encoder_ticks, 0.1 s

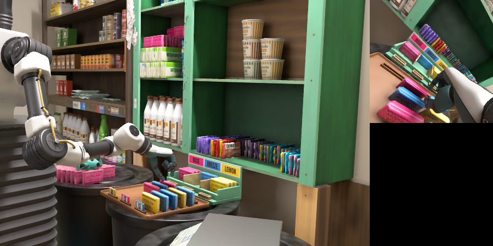R joints -14 34 113 -6 -46 40, 435 -409 734, 27 -19 -95, 93 -21 30, 14, tips 15 26 124, 15 67 125, 7 44 74, -10 40 66, -22 39 60. Torso joints 263. Base. Camera -635 -1417 1087, 75 65 -11, 66 -75 2
1891,2430,3332,1975,1528,2499,14,15,26,124,15,67,125,7,44,74,-10,40,66,-22,39,60,263,0,0,2048

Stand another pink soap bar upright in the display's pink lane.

1824,2399,3398,1944,1506,2500,15,15,27,124,15,67,125,7,44,74,-10,40,65,-21,39,59,263,0,0,2048
